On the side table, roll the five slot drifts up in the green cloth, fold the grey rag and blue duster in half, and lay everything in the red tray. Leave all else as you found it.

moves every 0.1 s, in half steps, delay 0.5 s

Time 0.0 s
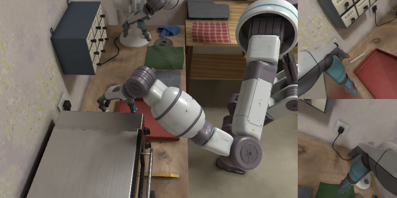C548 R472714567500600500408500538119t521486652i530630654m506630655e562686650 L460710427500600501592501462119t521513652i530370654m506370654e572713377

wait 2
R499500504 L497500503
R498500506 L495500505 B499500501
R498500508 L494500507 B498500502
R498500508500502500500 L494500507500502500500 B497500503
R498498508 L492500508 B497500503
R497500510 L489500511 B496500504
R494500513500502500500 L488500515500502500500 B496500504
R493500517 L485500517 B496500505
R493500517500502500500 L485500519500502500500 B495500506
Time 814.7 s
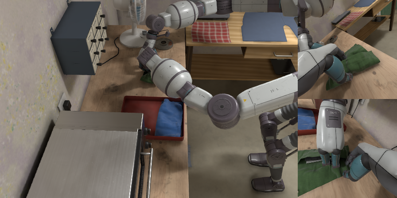C548 R493751543524597493420516443022t522536653i530579654m506580654e601694614 L503753523498600497466497406037t522470653i529413654m506413654e561699415

R520516510499518496500 L502514501498520499500
R521516508501516496500m500502502 L502514501498518499500
R519516507501514496500 L502514501500518500500
R517516507499512496500m499501501 L502514501500516500500
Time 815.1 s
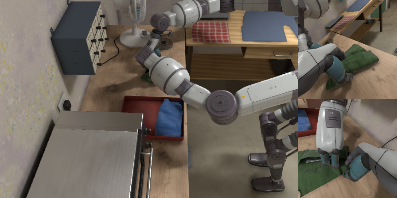C548 R496750545523597490413516453023t522536653i530579654m506581655e606694618 L504753523498600497453496412037t522470653i529413654m506413654e560698419

R514516504499510496500 L500514500498512499500
L500514500498508499500
Rm500501501
R503514503
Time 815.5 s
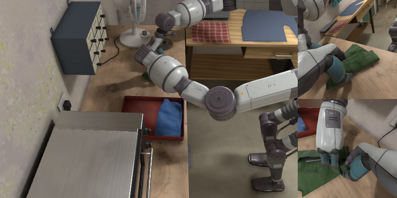C548 R500750546522597487408516464023t522536653i530579654m506580655e610694622 L504753523497600497442496419037t522470653i529413654m506413654e560698423

hold
Rm500501501
R503514503499502498500
R507516504499504498500 L499514502498504499500
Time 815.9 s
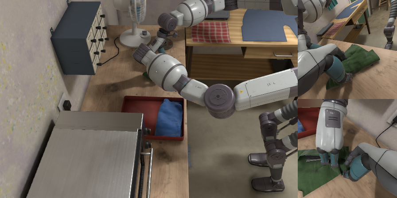C548 R501750546522597486407516468022t522536653i530579654m506580655e611694623 L504753523497600497437496422037t522470653i529413654m506413654e560697424

R513516506501508498500 L501514502498510499500
R516516509501510496500 L505514505498512499500
R518516511499512496500 L504514507498514499500
R520516510499512496500 L504514507498516499500
R524516511501514498500 L506514508500518500500
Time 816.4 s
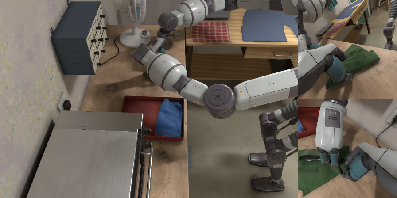C548 R502751546521597485406516469022t522536653i530579654m506579655e612694624 L504753524497600497436496423037t522470653i529413654m506413654e559697425

R526514511501516498500 L508514510501518498500
R526514511499516496500 L508514508499518498500
R525514509499516496500 L508514508498518499500
R525514509499516498500 L508514508500518500500
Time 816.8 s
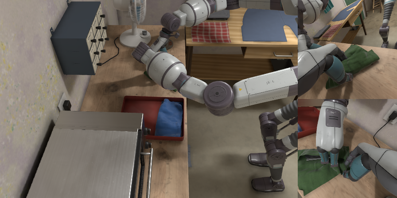C548 R505751548520597484404516476022t522536653i530579654m506579654e615694626 L505753524497600497429496429037t522471653i530414654m506414654e559696429

R527514507501516498500 L508514508500518500500
R528514505501516496500 L508514508500518500500
R526514505499516496500m499503502 L508514508500518500500
R524514504499514496500 L509514506499518498500
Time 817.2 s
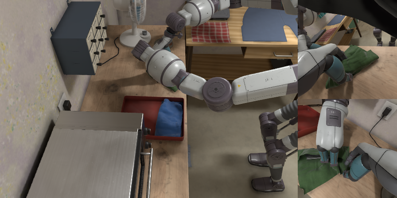C548 R510751549518597482402516487022t522536653i530579654m506579654e620694630 L507753526497600497421496439037t522471653i530414654m506414654e559695433

R522514504499512498500 L509514506499516498500
R522514502499512498500 L507514506500514500500
R520514503499512496500m500503502 L507514506500512500500
R516514500499508496500 L507514504501510498500
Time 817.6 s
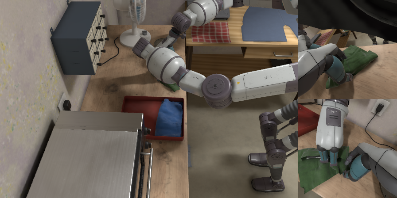C548 R515751550516597480401516498022t522536653i530579654m506579654e624694632 L509753527496600498414496450037t522471653i530414654m506414654e559694437

L503514503499506498500
R504514501499502498500
L499514502500502500500
hold
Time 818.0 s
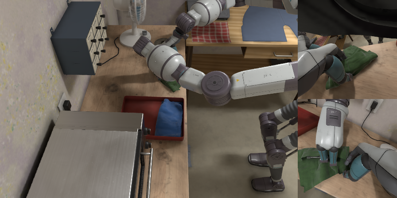C548 R519751550514597479401516506022t522536653i530579654m505579654e627694634 L510753528496600498409496459037t522471653i530414654m506414654e559694440

hold
R504514501
R508516500499504496500 L503512503500504500500
R515514500499506496500 L505512504500508500500
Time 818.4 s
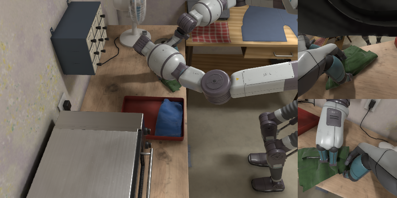C548 R519751550514597478402516508022t522536653i530579654m506579654e628694634 L511753528497600498408496461037t522471653i530414654m506414654e559693441

R521514499499508498500 L507514504501512498500
R523514500499510498500 L507514504501514498500
R523514500499512498500 L509512505500516500500
R525512499501512496500 L509512505500516500500
R528512497499512496500 L509512505501518498500
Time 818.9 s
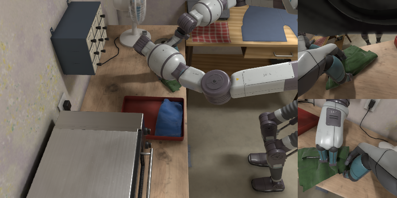C548 R520751550514597478402516510022t522536653i530579654m506579654e628694634 L511753528496600498407496463037t522471653i530414654m506414654e559693441

R528512497499512498500 L511512505501518498500
R528512495499514498500 L513512506498520499500
R529512493499514498500 L513512506498520499500
R527512493499514498500 L512512503501520498500
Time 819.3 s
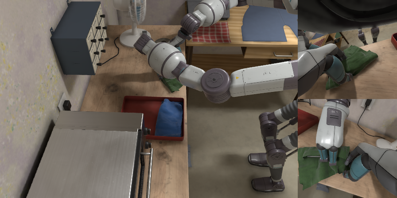C548 R524751550512597477403516517022t522536653i530579654m506579654e631694636 L513753529496600499404496472037t522471653i530414654m506414654e559693443

R527510493499514498500 L510512501501520498500
R527510491499514496500 L510514503501520498500
R525510490499512496500 L512512503500518500500
R523510490499512498500 L512512501500518500500
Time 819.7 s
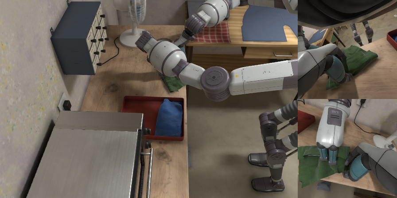C548 R529751549510597476405516526022t522536653i530579654m506580655e633695637 L515753530496600499401496486037t522471653i530414654m506414654e559692446

R523510490501512498500 L512512501499518498500
R522510489501510498500m500501501 L510512501499516498500
R519510491499510498500 L508512500501514498500
R515510490499510498500 L508512500500512500500
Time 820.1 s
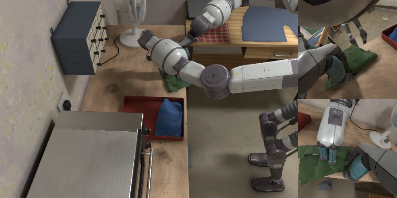C548 R534751547508597475408516535022t522536653i530579654m506580655e635696637 L517753530496600500400496499037t522471653i530414654m506414654e559692448

R513510491499508498500 L506512500500508500500
R508510494 L500512500501500498500
L494512500501492498500
R502512499 L491512502498486499500
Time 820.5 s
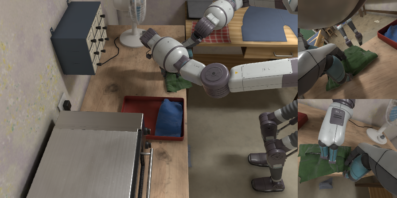C548 R538751546506597475411516542022t522536653i530579654m506580655e635697636 L519753530496600500401496511037t522471653i530414654m506414654e559692449

L489512501500484500500
R502514499m500501501 L489512501500486500500
L490512499500488500500
Rm499501501
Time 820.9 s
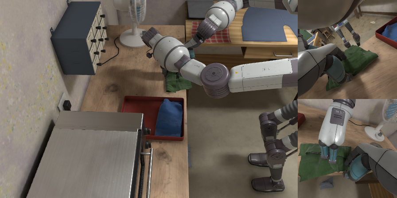C548 R540751544505597475413516546022t522536653i530579654m506580655e635698636 L520753530496600501401496514037t521471653i530414654m506414654e559692449

hold
L496512501
hold
Rm500501502
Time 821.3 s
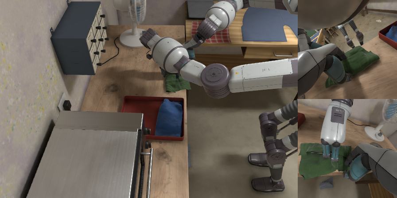C548 R540751544505597475413516546022t522536653i530579654m506579654e635698636 L518753530496600500400496504037t521470653i530413654m506413654e560692449

L498510499
R502508499 L500508500t501494499i500503500m500501500
R501502498 L500504500t500503500i500495500m500495500e496492493
R499496498m500502502 Lt500509500i500491500m500491500e495490495
R496490499 Lt500510500i500491500m500491500
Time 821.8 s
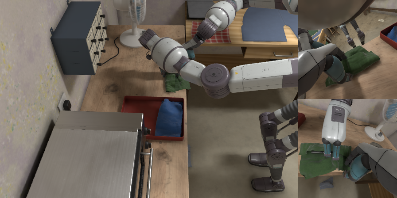C548 R540751544505597475413516546022t522536653i530579654m505579654e635698636 L518753530496600500400496502038t521471653i530413654m506413654e560692449

R494488500m500501500 Li500491501m500493501
R491488502 L502502501t500503500i500493501m500495501
R490492499m500499498 L504496501i500494501
R490496499 L504490501e496488493
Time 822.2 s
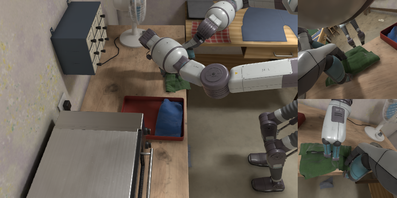C548 R540751544505597475413517546022t522536653i530579654m506579656e635698636 L518753530496600499400496502044t521474653i530410654m506409654e559691448

L504490501i500500499m500499500e496486493
R499500502 Li500503500m500502500
Li500503500
hold
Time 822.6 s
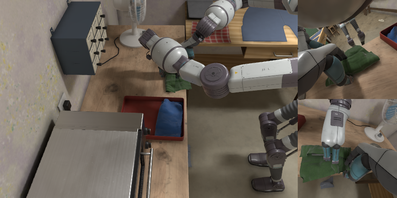C548 R539748544506596474413517546022t522536653i530579654m506580655e633697636 L518753530496600500400496502059t521481653i530402655m506402655e559691447

hold
hold
hold
R502500499
